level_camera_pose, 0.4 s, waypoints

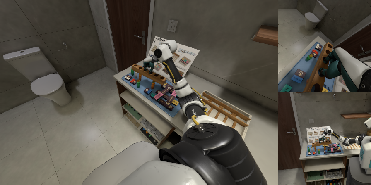R 74 412 563, 0 100 1, -76 0 65, 6, tips 16 32 124, 16 61 125, 6 45 63, -10 43 55, -22 41 51. Base. Head -32 47. Camera 579, 2 76 65, 100 -2 0
R519603391500600501424500565006t500500500i500500500m500500500r500500500l500500500 B500500500 E500500

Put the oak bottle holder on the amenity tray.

R518603388500600500423500564000t502518494i504481492m500499500l501499500
